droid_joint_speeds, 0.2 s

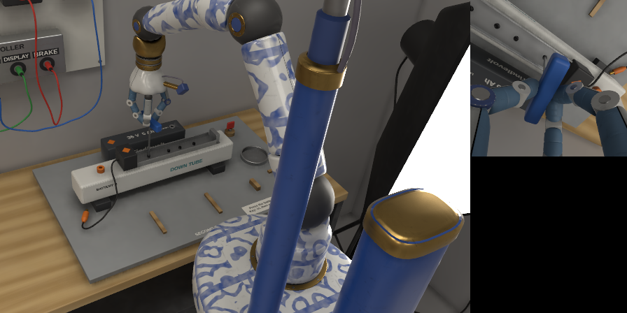R joints -10 28 3 91 0 62 -84, 534 112 1044, -2 1 -100, -13 99 2, 9, tips 0 -18 145, 6 8 142, -3 8 141. Torso joints 582. Base. Camera -475 548 1797, 65 -46 -61, -50 -86 11

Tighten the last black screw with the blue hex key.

[-0.28, -0.02, -0.42, 0.03, 0.26, -0.06, 2.01, 0.75, 0.000, 0.000, 0.000, 0.000, 0.000, 0.000, 0.000, 0.000, 0.000, 0.000, 0.000, 0.000, 0.00]
